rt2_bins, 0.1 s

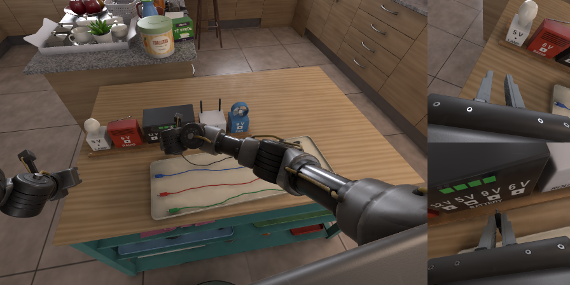R 686 -27 62, 62 -6 -78, -10 -99 0, 11. L 571 319 151, 71 6 -71, 9 -100 0, 22. Camera 125 -20 712, 62 -17 -77, -27 -96 0

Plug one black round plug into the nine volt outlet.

0 130 128 128 128 128 128 255 128 128 128 128 128 128 203
